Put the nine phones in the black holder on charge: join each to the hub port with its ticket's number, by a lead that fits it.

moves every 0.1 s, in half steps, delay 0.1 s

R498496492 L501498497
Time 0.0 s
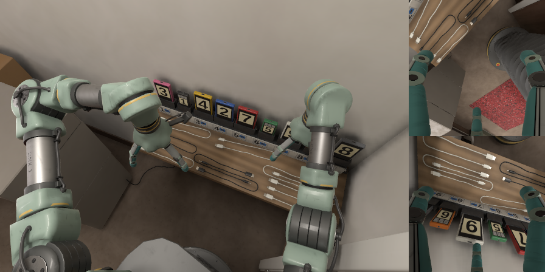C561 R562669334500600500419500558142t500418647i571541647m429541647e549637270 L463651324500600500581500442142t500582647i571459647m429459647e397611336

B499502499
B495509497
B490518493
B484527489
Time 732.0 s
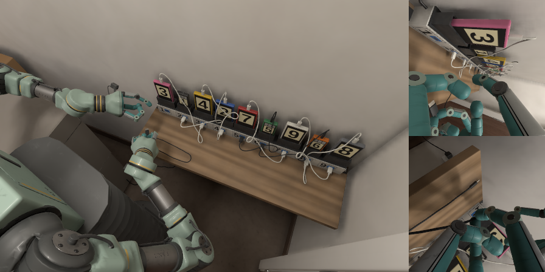C561 R435703363488560579484421559012t500527599i507501641m493501640e477687261 L438683388591535522515422561010t500500647i516490608m483490609e317647389

R517520558514548502500 L502494499499498498500
R519524562514548502500
R518524565514548502500
R518524565514546502500
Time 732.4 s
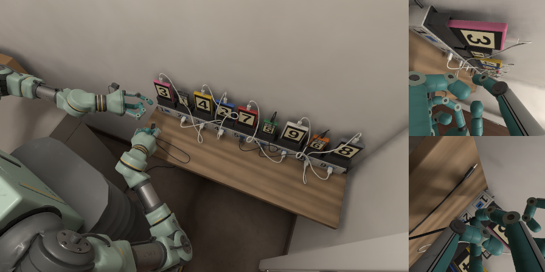C561 R439707373509554583500416555012t500527599i507501641m493501640e462693264 L438683389591534523514422562010t500500647i516490608m483490609e318647389

R514526566512540501500
R514526566510534502500e435502558
R510522557507522501500
R507516546504514500500
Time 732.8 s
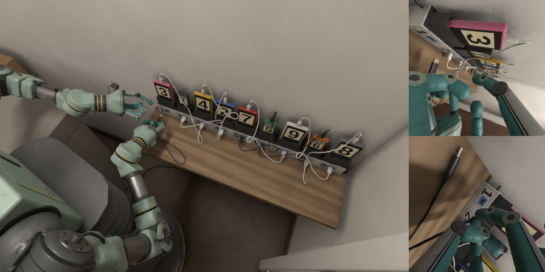C561 R441711385527549583512413548012t500527599i507501641m493501640e450694272 L438683389591534523513422562010t500500647i516490608m483490609e318648389

R504508527
R501504511
hold
hold
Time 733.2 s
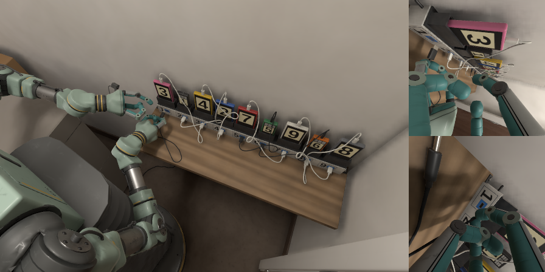C561 R442713389531548582514412546012t500527599i507501641m493501640e448693275 L438683389591534523514422562010t500500647i516490608m483490609e318648389

hold
L501498497
R502500499 L500500500497498499500
R503508501497498504500 L498502501495498498500
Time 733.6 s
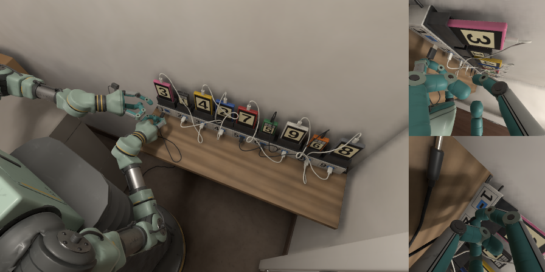C561 R442713389531548582514412546012t500527599i507501641m493501640e448693276 L438683389591534523513422562010t500500647i516490608m483490609e318648389

R504514505497498508500 L495508507488494493500
R506518508495498509500 L491514513479490488500
R507516510495498509500 L488518521472486484500
R506510508 L486522527464484482500
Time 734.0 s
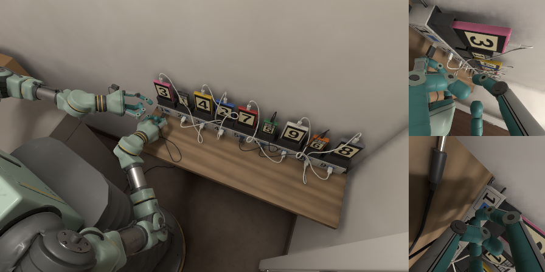C561 R443716391529551581517414548012t500527599i507501641m493501640e449693277 L438685390592532524508427568010t500500647i516490608m483490609e315651386

R503504505 L484524528462484481500
L485528529461482479500
L483528528461482479500
L483528528461482479500
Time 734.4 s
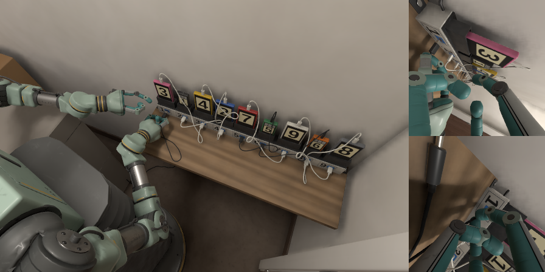C561 R443717392527552581518415549012t500527599i507501641m493501640e450693278 L435689396593527526494443582010t500500647i516490608m483490609e312658379

L483526528461482479500
L484524528464482480500
L487520524469484482500
L489516519476488487500
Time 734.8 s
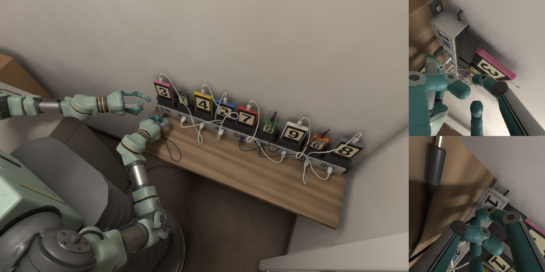C561 R443717392527552581518415549012t500527599i507501641m493501640e450693278 L433693401593522530480463591010t500500647i516490608m483490609e310666372

L494510510485492492500
hold
hold
hold
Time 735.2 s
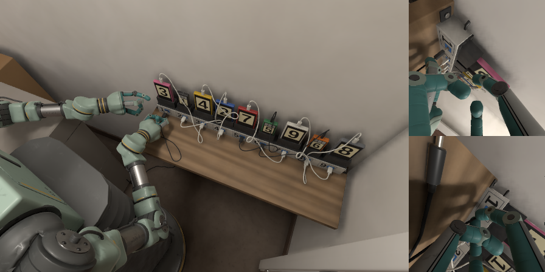C561 R443717392527552581518415549012t500527599i507501641m493501640e450693278 L431695403593521532474473593010t500500647i516490608m483490609e310668369

hold
R502496499
hold
R503496501
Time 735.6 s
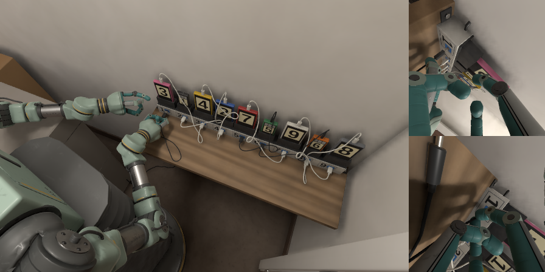C561 R443717392527552581518415549012t500527599i507501641m493501640e450692278 L431695403592521532474473593010t500500647i516490608m483490609e310669369

R504496503
R505496506
R506496508
R507496510
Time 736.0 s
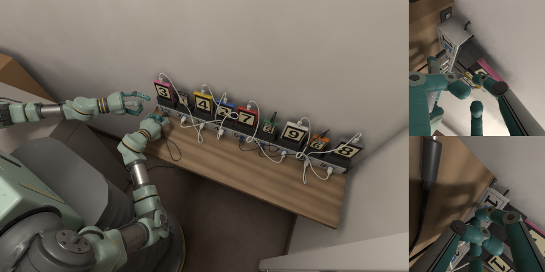C561 R444717393527552581518415549012t500527599i507501641m493501640e450692279 L431695403592521532474473593010t500500647i516490608m483490609e310669369

R508496512
R510494515t500501501
R510494517
R511494519t500501502i487502494m513501494
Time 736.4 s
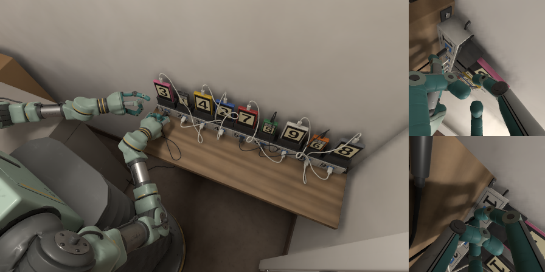C561 R444717394527553581518415549012t500528600i507498639m493498638e450692280 L431695403592521532474473593010t500500647i516490608m483490609e310669369

R513494523i487503495m512503495
R514494524t500499499i487504496
R517492525502500499500t500499498i488505497m512505497
R518492529
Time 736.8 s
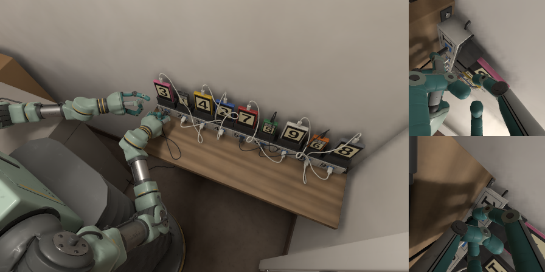C561 R445717396527553581518415550014t500527600i508496638m493495637e451691282 L431695402592521532474473593010t500500647i516490608m483490609e310669369

R519492531e516484528
R517492530
R517492530m509506499
Rt500501501
